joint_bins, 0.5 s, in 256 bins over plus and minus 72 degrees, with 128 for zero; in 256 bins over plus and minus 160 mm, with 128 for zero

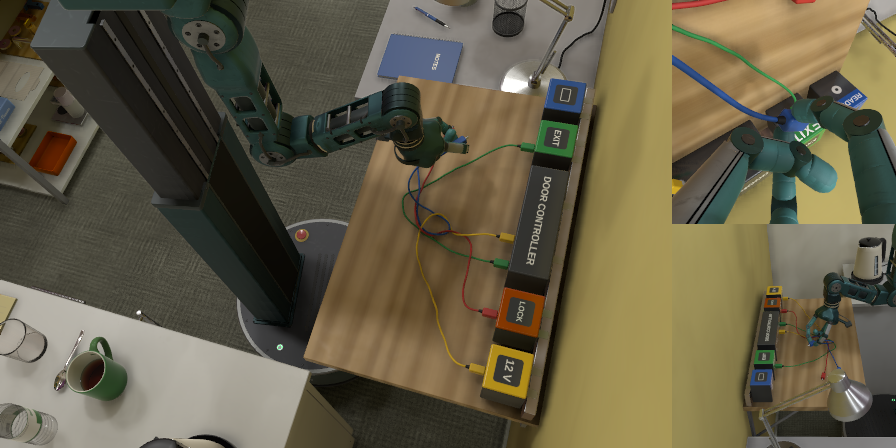R joints -5 -4 121 0 -113 -37, 426 85 107, 54 43 -73, 52 51 69, 24, tips 0 29 107, 14 8 152, -13 7 151. Torso joints 842. Base. Camera 467 -626 1207, -21 41 -89, 98 15 -16

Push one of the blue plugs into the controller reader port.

144 137 116 130 129 148 16 128 128 128 128 128 128 128 128 128 128 128 128 128
